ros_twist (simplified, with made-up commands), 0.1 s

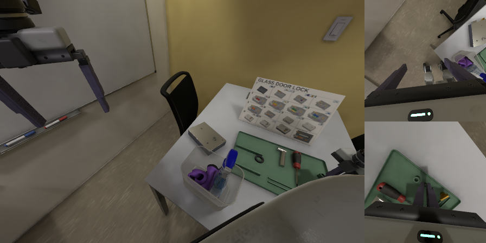R 95 -704 32, 0 0 -100, -92 39 0, 7. L 465 121 407, 0 0 -100, 0 -100 0, 128. Base. Head -23 43. Camera 146 -32 596, 67 -29 -68, -39 -92 0

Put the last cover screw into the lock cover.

right_twist: {linear: {x: 0.000, y: 0.000, z: 0.050}, angular: {x: 0.00, y: 0.00, z: 0.00}}
right_gripper: {position: 0.000}
left_twist: {linear: {x: 0.000, y: 0.000, z: 0.000}, angular: {x: 0.00, y: 0.00, z: 0.00}}
left_gripper: {position: 0.128}
cmd_vel: {linear: {x: 0.000, y: 0.000}, angular: {z: 0.00}}
head: {pan: 0.00, tilt: 0.00}
